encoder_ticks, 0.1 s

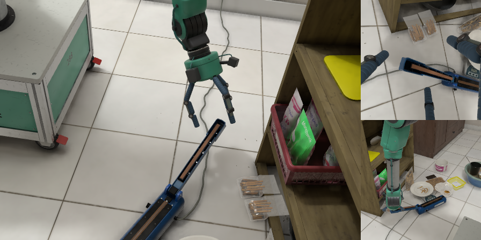R joints 4 89 23 61 47 -33 91, 775 -170 197, 43 -42 -79, 45 -66 60, 128. Torso joints 24. Camera 696 -1045 1060, -3 70 -71, 99 12 8
2095,3059,2310,2747,2580,1678,3088,128,24

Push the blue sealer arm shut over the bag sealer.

2099,3067,2311,2737,2564,1683,3096,128,24
